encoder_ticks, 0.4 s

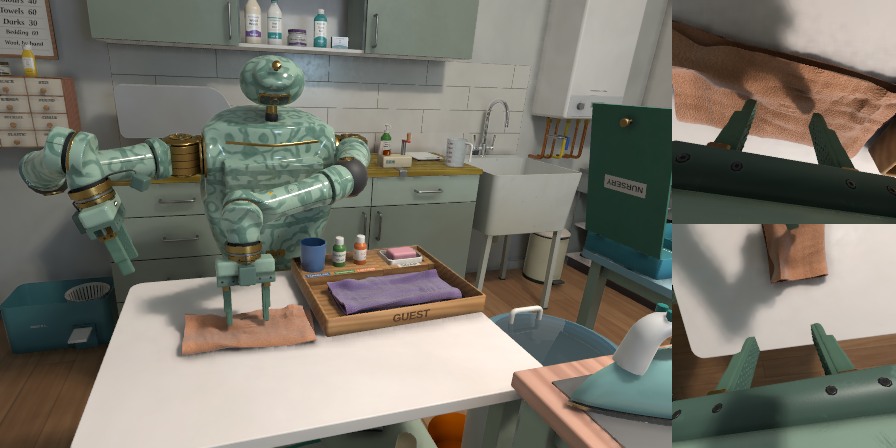R joints 97 65 -67 96 -118 122 -100, 516 -341 165, -1 30 -95, 100 2 0, 60. L joints 104 -16 -99 56 114 -94 100, 557 -132 37, 17 0 -99, 3 100 0, 61. Torso joints 209. Base. Camera 1315 -214 495, -89 31 -32, 32 95 4
3155,2791,1291,3140,706,3436,913,60,3229,1871,919,2683,3344,973,3180,61,209,0,0,2048

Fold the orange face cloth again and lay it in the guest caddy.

3155,2791,1291,3139,706,3436,913,60,3207,1868,911,2673,3320,992,3169,61,209,0,0,2048
